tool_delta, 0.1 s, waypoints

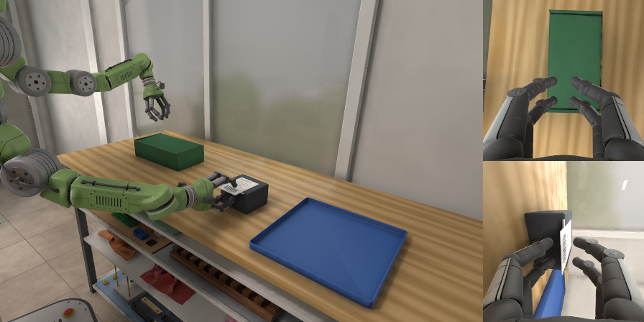R -29 432 864, 67 21 71, 14 -98 15, 30, tips 19 -23 146, 18 23 147, -18 22 147, -18 -23 147. L -365 328 1397, 33 91 -24, -60 0 -80, 20, tips 19 18 147, 18 -18 147, -18 -17 146, -18 18 147. Base. Camera 508, 1 36 93, 100 -3 0

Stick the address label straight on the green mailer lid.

R500500500500500500491t500504500i500495500m500495500r500505500 L501500500500500499501t500500500i500500500m500500500r500500500 B500500499
